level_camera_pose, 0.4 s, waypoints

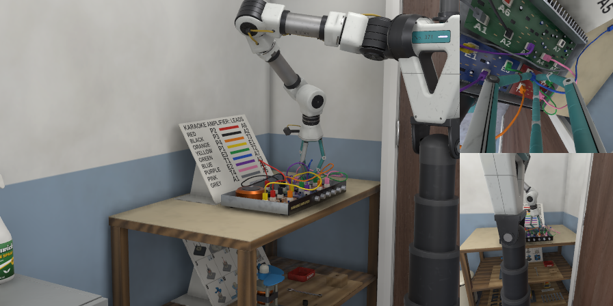R 280 430 2370, 2 95 30, 54 -27 80, 4, tips 0 -18 199, 5 1 200, -3 1 200. Base. Camera 1345, 0 15 99, 100 0 0
R570608843502595530554473580004t500500500i500500500m500500500 B500500500

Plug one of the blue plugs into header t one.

R570608842503596529557474578018t500515494i478488489m522488489
